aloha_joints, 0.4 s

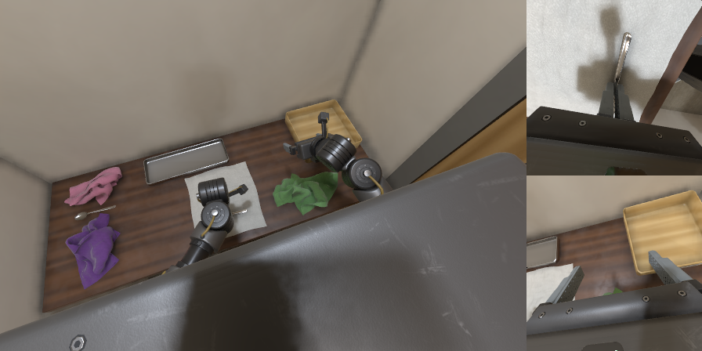R joints -8 19 -5 119 -16 -63 33, 493 -300 187, 72 0 -70, -1 -100 0, 110. L joints 8 -8 -43 79 38 -90 94, 393 21 26, 0 0 -100, -100 4 0, 4. Torso joints 944. Base. Camera 110 -22 820, 43 -16 -89, -34 -94 0
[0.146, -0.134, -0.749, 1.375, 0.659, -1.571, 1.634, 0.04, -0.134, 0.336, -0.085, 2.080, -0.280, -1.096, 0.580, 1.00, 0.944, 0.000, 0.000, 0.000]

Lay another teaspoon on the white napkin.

[0.146, -0.135, -0.749, 1.373, 0.658, -1.571, 1.634, 0.20, -0.133, 0.336, -0.085, 2.080, -0.280, -1.096, 0.580, 1.00, 0.944, 0.000, 0.000, 0.000]
